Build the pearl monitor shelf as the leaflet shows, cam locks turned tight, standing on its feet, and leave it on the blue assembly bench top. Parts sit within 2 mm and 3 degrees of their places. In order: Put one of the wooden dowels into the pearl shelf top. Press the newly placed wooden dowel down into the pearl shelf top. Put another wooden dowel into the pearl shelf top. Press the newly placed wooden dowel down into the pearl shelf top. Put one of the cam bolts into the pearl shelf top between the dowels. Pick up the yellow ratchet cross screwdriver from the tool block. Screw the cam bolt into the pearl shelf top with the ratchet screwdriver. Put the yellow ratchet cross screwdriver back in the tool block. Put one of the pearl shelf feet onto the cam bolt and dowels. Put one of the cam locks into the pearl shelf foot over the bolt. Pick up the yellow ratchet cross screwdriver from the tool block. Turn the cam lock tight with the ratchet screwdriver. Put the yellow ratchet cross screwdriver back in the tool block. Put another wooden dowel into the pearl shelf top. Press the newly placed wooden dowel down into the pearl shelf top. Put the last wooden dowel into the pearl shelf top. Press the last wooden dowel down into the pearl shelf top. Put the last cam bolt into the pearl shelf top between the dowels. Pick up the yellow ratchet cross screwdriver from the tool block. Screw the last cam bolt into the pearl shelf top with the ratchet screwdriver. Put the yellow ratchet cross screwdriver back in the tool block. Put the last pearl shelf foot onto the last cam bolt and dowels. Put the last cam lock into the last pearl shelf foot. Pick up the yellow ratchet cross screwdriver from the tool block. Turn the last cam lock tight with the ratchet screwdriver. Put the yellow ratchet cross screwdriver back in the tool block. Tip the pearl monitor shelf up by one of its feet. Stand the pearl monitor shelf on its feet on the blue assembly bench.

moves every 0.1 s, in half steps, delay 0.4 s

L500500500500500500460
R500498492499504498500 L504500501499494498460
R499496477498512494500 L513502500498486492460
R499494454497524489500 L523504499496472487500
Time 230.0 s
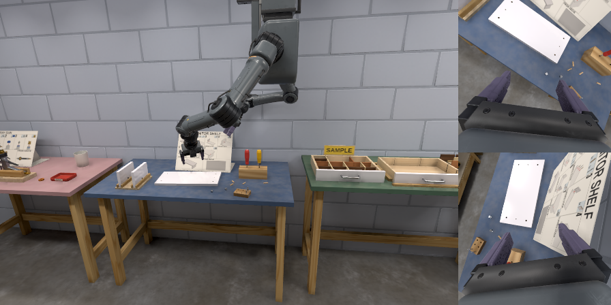C518 R492615703446582481476507597094e601549697 L446620593494582557596490525094e494539498

R496490437493534483500 L532504501495460483460
R494486418489544483500e493528435 L540506501493450477460
R493484406487550485500e495532412 L543508504494442475470
R492482396482552489500e499526400 L549508502498438473500
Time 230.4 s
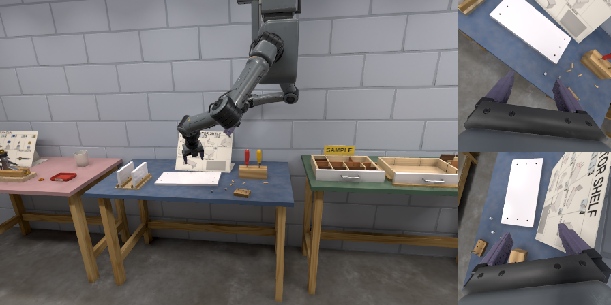C518 R492614700447583484483509598094e601550695 L448621593493583556593486533073e495540497

R491480394477554492500e508512400 L551506503500436473500
R491480394474552497500e518498415 L549506504502436472500
R489480395469550501500e525490443 L547508505505436474500
R492482404468544503500e520488463 L549508504505438474500
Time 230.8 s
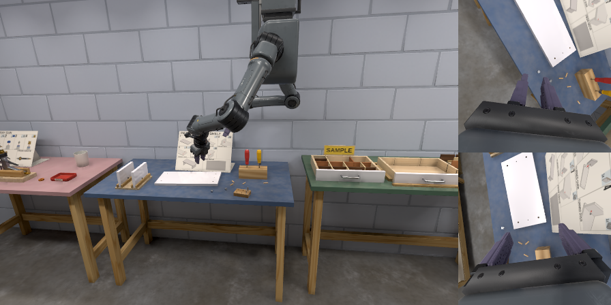C518 R490611681453588493519518597094e601555681 L457622593487587548569473567024e501543496

R492484419470538505500e515488466 L550506506507438473500
R493488442476528505500e510492470 L550506506510438472500
R494492460484518503500e507494475 L552506505510438472500
R498494478490510503500 L550506506512438471500
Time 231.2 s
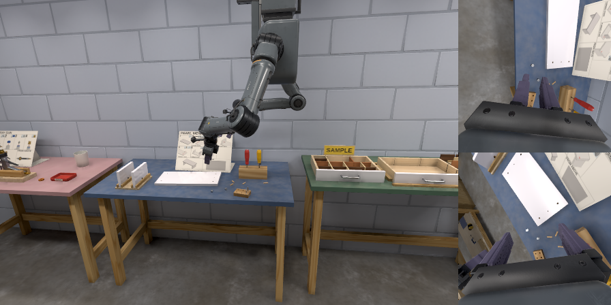C518 R488607657452587491554537576094e603556663 L468624594483589542522462590024e511549496

R500498492 L548506507514440471500
L550506506514442469500
L548504508514442469500
L548504508515442466500
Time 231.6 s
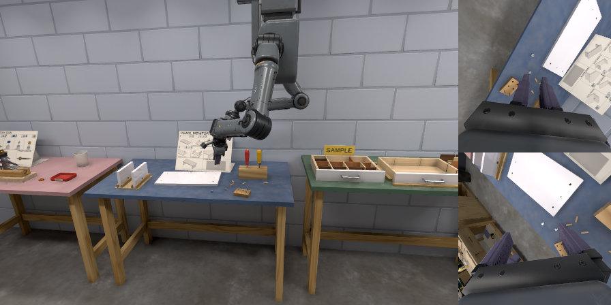C518 R487604645448584487565549557094e606554656 L479625595483590541470456585024e523553496

L550506506517444466500e567506509
L550504506516444464500
R500500500 L550504508516446462500
L544504508516452464500
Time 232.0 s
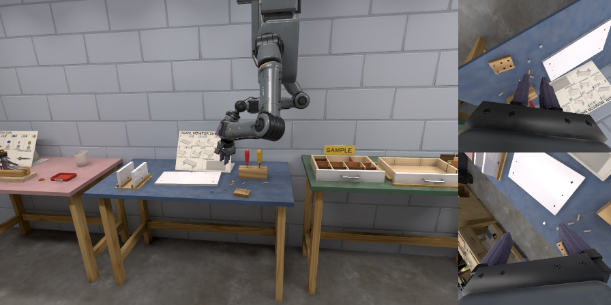C518 R487604645447584487565550557094e606554655 L490626597486589543427461556024e535555497

L540504507515458466500
L531502505511466474500
L520502504507478481500
L511500503505488490500
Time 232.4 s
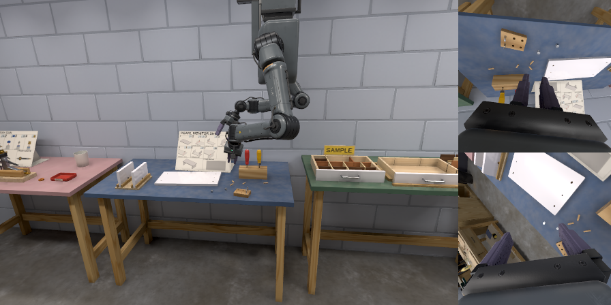C518 R487604645447584487565550557094e606554655 L501627598491587549403481516024e550556499

hold
hold
hold
hold
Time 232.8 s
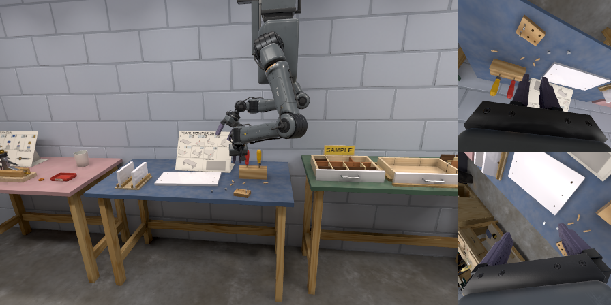C518 R487604645447584487565550557094e606554655 L507628599495584554400499493024e557555501

hold
B500500498
B500501493
B500501487
B500501480
B499502473
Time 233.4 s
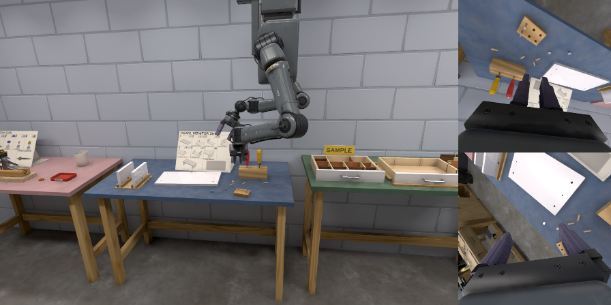C518 R487604645447584487565550557094e606554655 L507628599495584555400499492024e558555501

B499503467
B500503461
B500504455
B499504450
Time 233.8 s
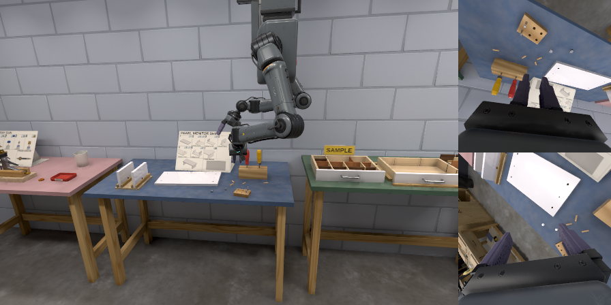C518 R489604648447584489568550553094e608554653 L507628601498584555400499497024e554555501

B499504445
B499505440
B499506435
B499506431
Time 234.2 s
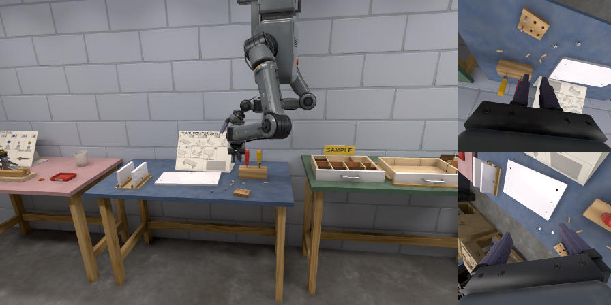C518 R495604655446584496574550544094e614554645 L507628606505584555400499509024e542555501

B500506428
B500506425
B499506422
B499506420
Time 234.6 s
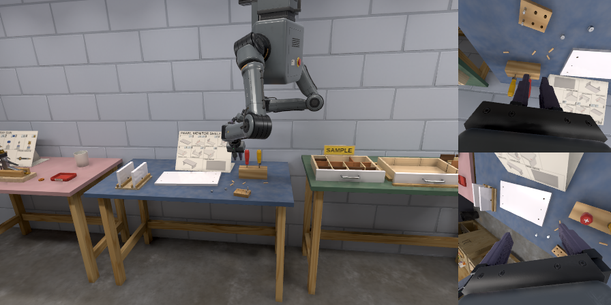C518 R507604664446584506581550529094e621554633 L510628614515584553404499528024e525555503

B499506419
B499507418
B499507417
B499507417
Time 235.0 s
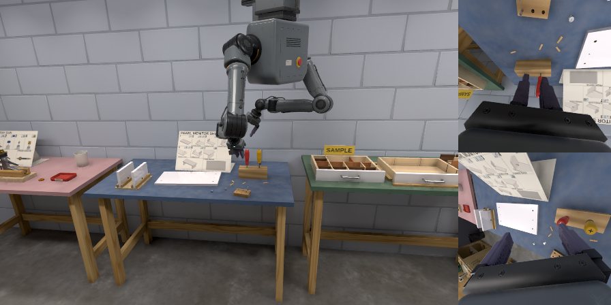C518 R523604672449584519586550509094e627554615 L514628623527584548413499550024e503555511

B499507417
B500507419
L500500500498500501500 B500506421
B499506423
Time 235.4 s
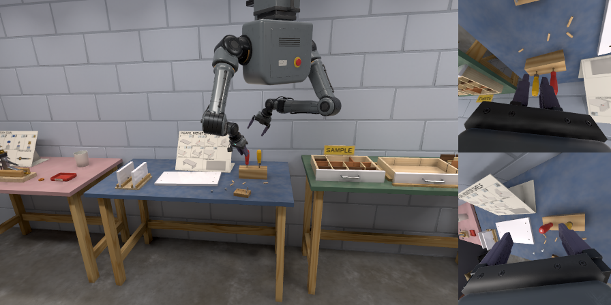C518 R542604676455584531586550487094e628554595 L521628630538584539429499570024e482555526

B499506425
B499506429
B499505432
B499505436
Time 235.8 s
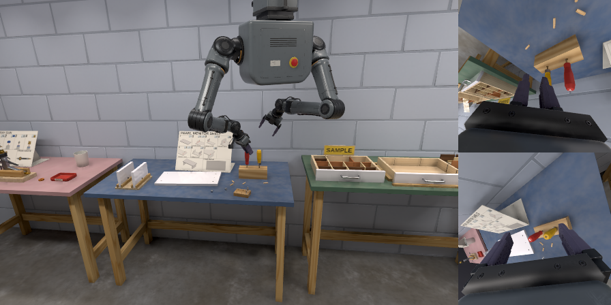C518 R561604675464584541580550467094e624554575 L529628637546584528448500586024e466555545

B499505441
B500505446
B500504451
B500503457
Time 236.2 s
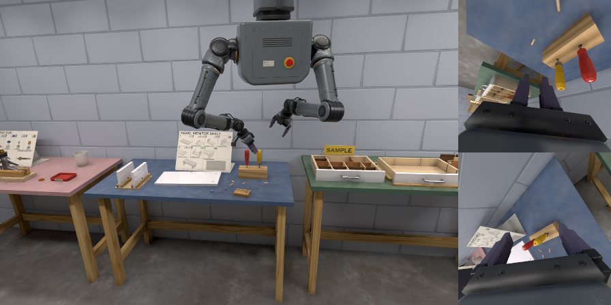C518 R577604671474584548571550450094e617554559 L538628640551584517468500595024e456556565

B499503463
B499503469
B500502475
B500501481
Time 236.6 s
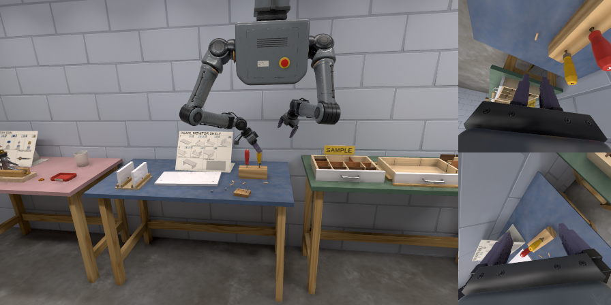C518 R588604665483584552562550439094e608554548 L544628641553584509484500599024e451556581

B500501488
B500500495
hold
L500500500
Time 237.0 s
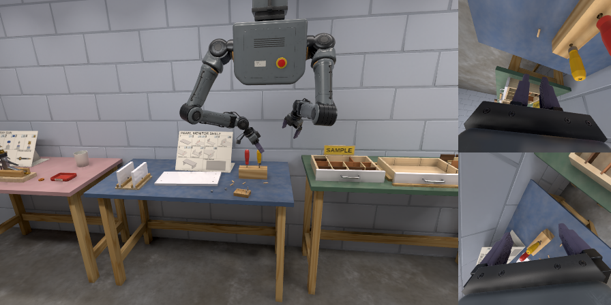C518 R594604661487584553556550434094e603554542 L548628641554584504493500600024e449556591

hold
hold
hold
hold
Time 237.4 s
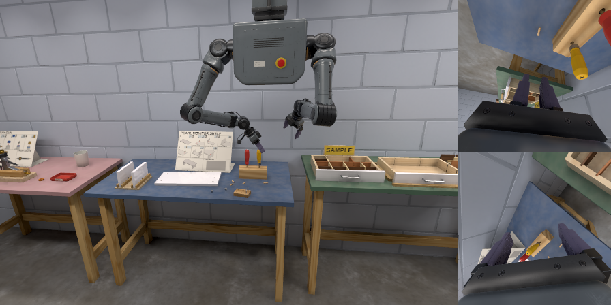C518 R595604661488584553555550433094e602554541 L549628641554584503494500600024e449556593

R500508500e500508500 L500508500e500508500
R500522500e500522500 L500522500e500522500
R500538500e500536500 L500538500e500536500
R500546500e500542500 L500546500e502542499
R500550500e502542499 L500550500e502542499
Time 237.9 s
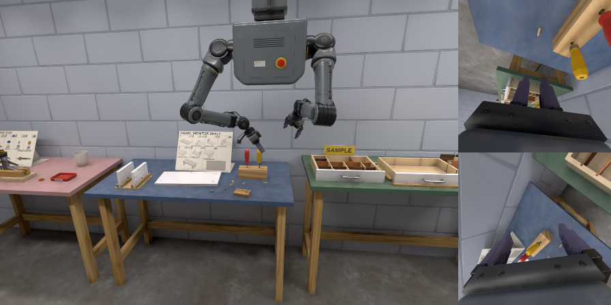C518 R595604661488584553555550433094e602554541 L548628641554584503494500600024e449555593

R500546500e502540499 L500546500e500540500
R500534500e500540500 L500534500e498538501
R500516500e498530499 L500516500e496530499
hold
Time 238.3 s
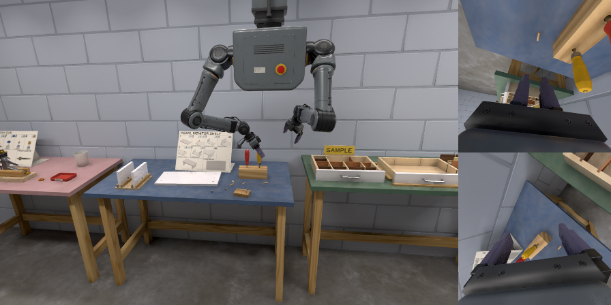C518 R595613661488584553555550433094e602561541 L548637641554584503494500600024e450562593

R500500500
hold
hold
L500516500501500496500
